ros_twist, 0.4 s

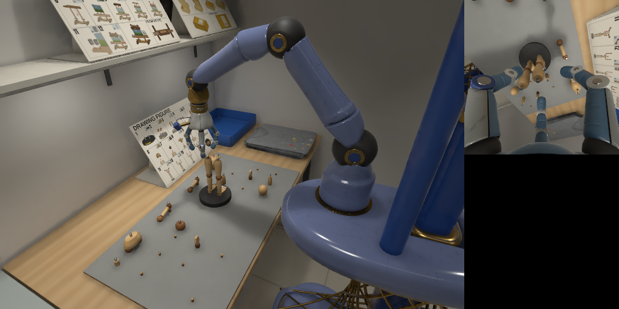R 555 -44 1029, 1 1 -100, 50 -87 0, 69, tips 0 -42 147, 37 22 146, -37 21 147. Base. Camera 94 718 1514, 36 -79 -50, -92 -40 -3

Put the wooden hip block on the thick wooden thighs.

twist: {linear: {x: 0.001, y: 0.001, z: 0.000}, angular: {x: 0.00, y: 0.00, z: 0.00}}
gripper: {position: 0.069}
thumb: {thumb_x: 0.000, thumb_y: 0.000, thumb_z: 0.000}
index: {index_x: 0.000, index_y: 0.000, index_z: 0.000}
middle: {middle_x: 0.000, middle_y: 0.000, middle_z: 0.000}
cmd_vel: {linear: {x: 0.118, y: 0.065}, angular: {z: 0.004}}
